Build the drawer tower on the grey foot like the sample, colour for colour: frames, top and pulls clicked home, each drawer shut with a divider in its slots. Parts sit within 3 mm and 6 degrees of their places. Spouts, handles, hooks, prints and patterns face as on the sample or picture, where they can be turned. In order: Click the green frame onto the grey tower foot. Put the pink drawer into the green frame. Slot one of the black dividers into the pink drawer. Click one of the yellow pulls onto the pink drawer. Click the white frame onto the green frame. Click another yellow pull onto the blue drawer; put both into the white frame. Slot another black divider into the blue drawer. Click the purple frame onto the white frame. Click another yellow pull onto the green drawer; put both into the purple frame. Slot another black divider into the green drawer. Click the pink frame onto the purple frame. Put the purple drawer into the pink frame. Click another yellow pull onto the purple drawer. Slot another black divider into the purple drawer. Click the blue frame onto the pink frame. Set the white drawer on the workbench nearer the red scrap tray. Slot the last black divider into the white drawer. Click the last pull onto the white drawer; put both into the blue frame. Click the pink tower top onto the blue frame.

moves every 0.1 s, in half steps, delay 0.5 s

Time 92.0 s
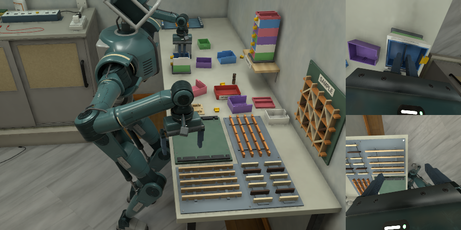C535 R504679453499600500404500473110e435651453 L512710701498600500400498498013e441645716

L576506382490546502540
L577510380490546502540
L576512382492546503540
L574514381492546503540
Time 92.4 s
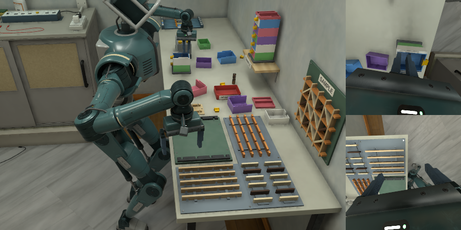C535 R504679453499600500404500473110e435651453 L520704688498600497401498516013e449646718

L571514386494544503540e635526442
L568514393494540503540e619518434
L566514397494540503540
L565516398493540505538
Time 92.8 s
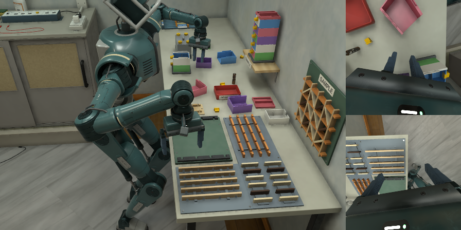C535 R504679453499600500404499473110e435651453 L536705664494600493412498547039e480651718

L565518398495540504500
L565520398495540504500
L567520399495540504500
L566522401497540505500
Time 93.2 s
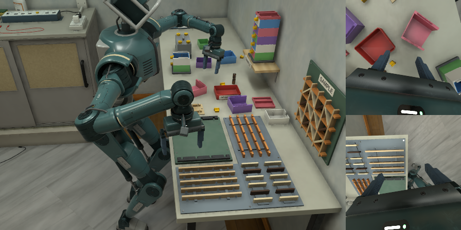C535 R504679453499600500404500473110e435651453 L551708640488599491431499572074e508657706

L564524405497538505500
L559524414497534505500
L544522437499526502500
L529520461498516499500
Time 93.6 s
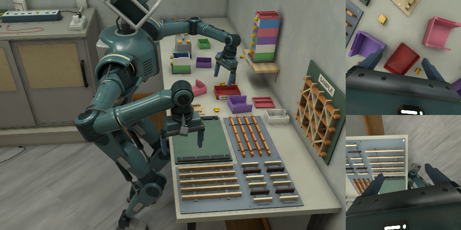C535 R504679453499600500404500473110e435651453 L564712619481598491455499589107e528661686

L515516485498508499500
L505510498
L502506501
Le501492503
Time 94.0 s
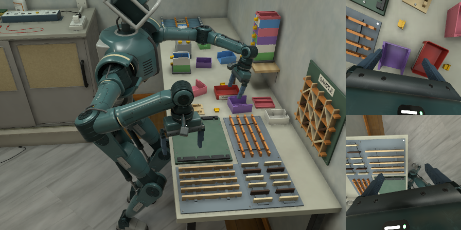C535 R504679453499600500404499473110e435651453 L577717598474596496481499598107e540664655

hold
hold
L499506502
L501516503502498501500
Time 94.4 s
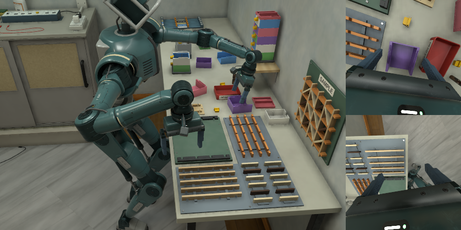C535 R504679453499600500404500473110e435651453 L579720596474596496485500599107e541665652

L501530503
L502536501
L502540501501500498500
L502540501
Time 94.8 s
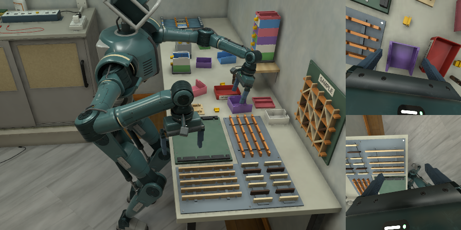C535 R504679453499600500404500473110e435651453 L579720596474596496485500599107e541664652

L500532500
L500524500
L500514500
L500508500
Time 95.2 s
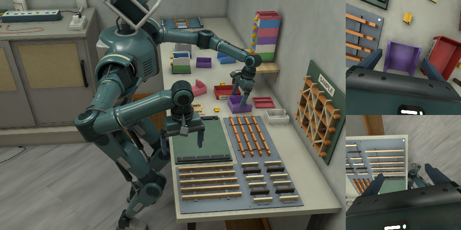C535 R504679453499600500404500473110e435651453 L579727597474596497484499599107e541667651

hold
hold
L500500500500500500479
hold
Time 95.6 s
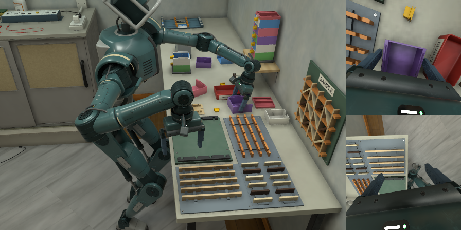C535 R504679453499600500404500473110e435651453 L579732597474597497484499599107e540669650

hold
hold
hold
hold
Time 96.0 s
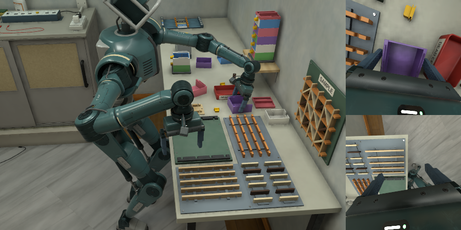C535 R504679453499600500404500473110e435651453 L579733597474597497484499599107e540670650

L500500500500500500493
L500500500500500500504
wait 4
L500482500
L494460503500496500500
L478430516500484500500
L458414532499470502500
L437414551499454502500e477466608
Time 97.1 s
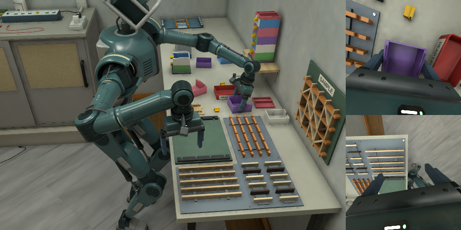C535 R504679453499600500404500473110e435651453 L579733597474597497484499599091e540670650

L421426565499442502500
L411444575499434502500
L409456583499428502500
L410468586499424502500
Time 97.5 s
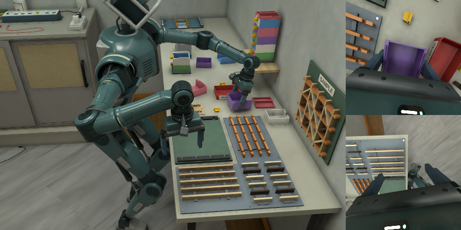C535 R504679453499600500404500473110e435651453 L576723599475597495476499597091e539666659

L412474589499420502500
L417482589498420504500
L422486592498420504500
L428490593499420502500
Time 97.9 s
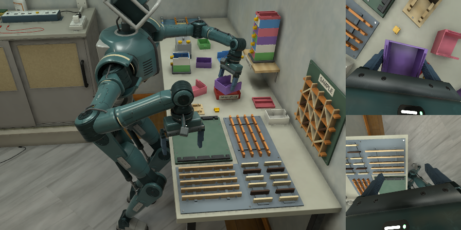C535 R504679453499600500404500473110e435651453 L560709613480597485439500579091e528661686

L434492594499420502500
L441494595499420502500
L446496598499422502500
L452498599502422501500e344468508
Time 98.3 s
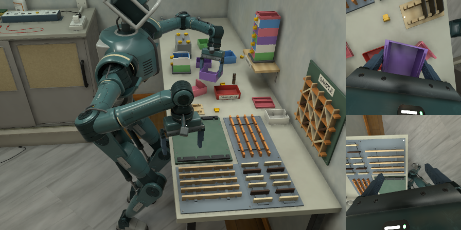C535 R504679453499600500404500473110e435651453 L543704631492597476406500534091e504657709

L457498599502420501500e350478493
L461498599500422500500
L465498601499422502500
L471496602499422502500
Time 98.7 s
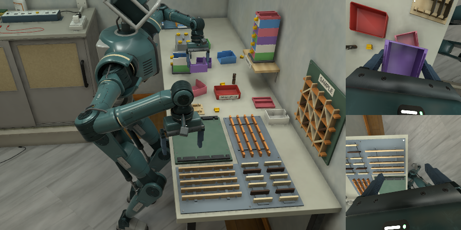C535 R504679453499600500404500473110e435651453 L531702648504597474401500484091e479651719

L475496602502420501500e418484466
L481496601502424501500e441488471
L485498594502430501500e459492479
L490498571500446500500
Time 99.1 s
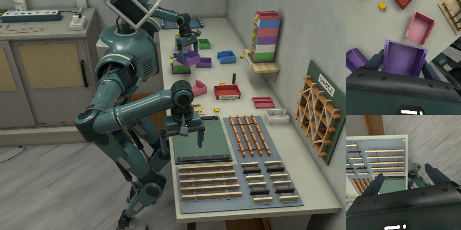C535 R504679453499600500404500473110e435651453 L522702669518597481426500433091e448645718

L494500546500466500500
L498504521500484500500
L501510507
hold
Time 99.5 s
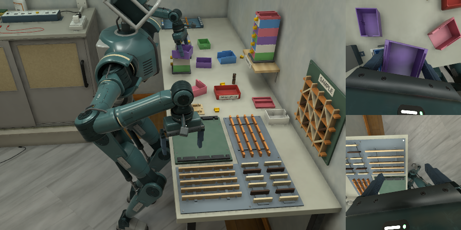C535 R504679453499600500404500473110e435651453 L516701692525597495480500402091e428641710

hold
hold
hold
hold
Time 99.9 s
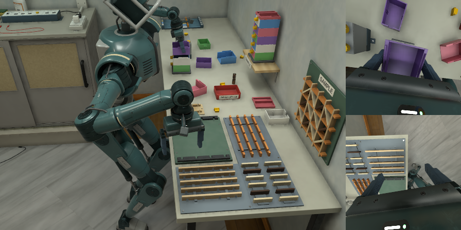C535 R504679453499600500404500473110e435651453 L515701701526597501502500400091e427640709

L501504498501500503490
L501510498502500505500
L501512498
L500512500
L498512499
L498512499
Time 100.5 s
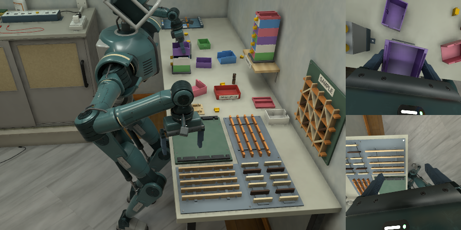C535 R504679453499600500404500473110e435651453 L515702701526597501502500400091e427640709

L500512500
L500514500
L500516500
L500520500
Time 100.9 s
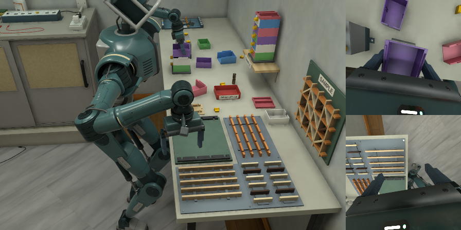C535 R504679453499600500404500473110e435651453 L515705701523597502502501400091e429640710

L502526501
L502530501
hold
hold
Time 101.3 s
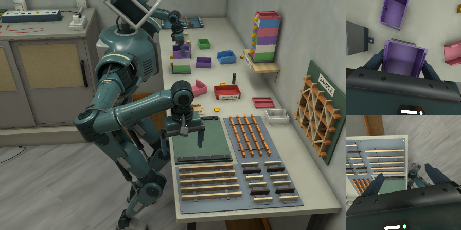C535 R504679453500600500404500473110e435651453 L515707701524597501502501400091e429640710

hold
L500518500
L498506499
L498500499
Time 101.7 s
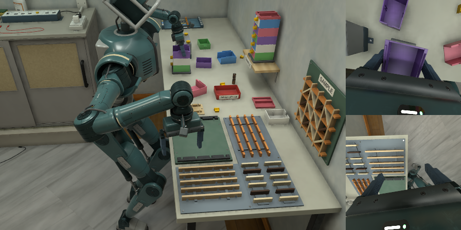C535 R504679452500600500404500473110e435651453 L515707701524597501502501400091e430640710

L498496499
hold
hold
L497500501e502506501
L497504501502500501512
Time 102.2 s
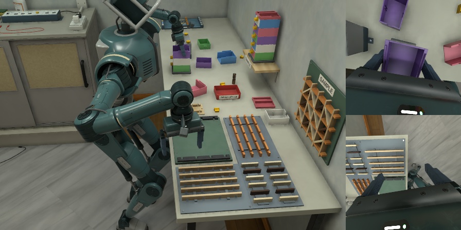C535 R504679453499600500404499473110e435651453 L515707701524597501502500400091e429640710

hold
L498504499
L500502500
hold
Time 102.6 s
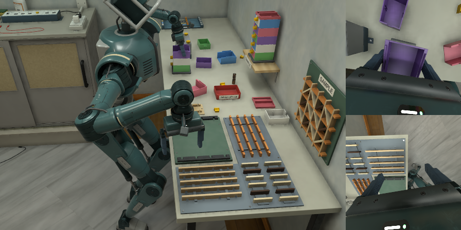C535 R504679453499600500404500473110e435651453 L515707701524597501502501400091e429640710

hold
L500484500
L500464500
L500438500
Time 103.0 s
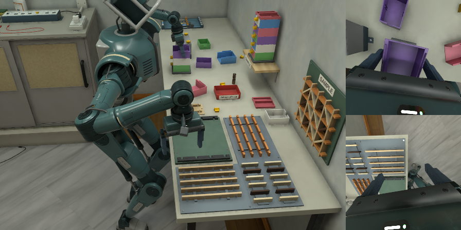C535 R504679453499600500404500473110e435651453 L515707701524597502502501400103e429640710

L506426497
L537444468500496504500
L574474437499492511500e620504552
L595502419497490514500e660520557
L598518416498490512460
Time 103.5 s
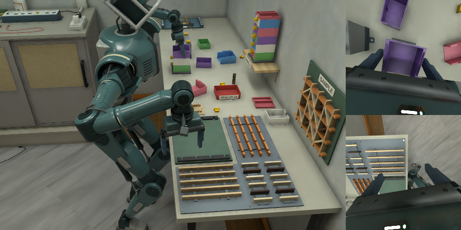C535 R504679453499600500404500473110e435651453 L515704701524597502502501400103e428640710

L594528416499492511460
L591532417497492510460
L593538418496490512460
L592542420496490512460
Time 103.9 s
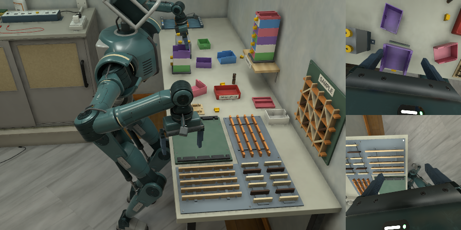C535 R504679453499600500404500473110e435651453 L525693692519598502506501400103e448640717

L587546421497492510466
L579550427498494508500
L572556436498494508500e591542444
L563562445499494506500
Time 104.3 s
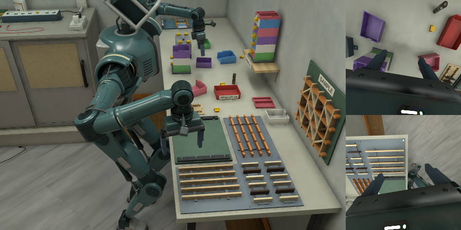C535 R504679453499600500404500473110e435651453 L544698675510599502513501401076e483652718

L542554463498496504500
L518544482
L506526497
L503512499
